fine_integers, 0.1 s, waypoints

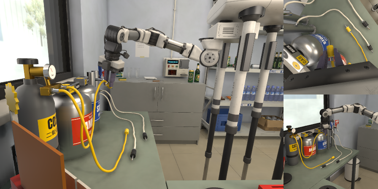R 744 302 269, 21 -20 -96, -93 27 -26, 20. Base. Camera 464 1021 390, 16 -96 -22, -99 -17 3
74353,30213,26942,-18160,24579,-4546,2032,0,0,0

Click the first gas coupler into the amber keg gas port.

75658,33791,32226,-14684,24550,-2354,0,5,6,0
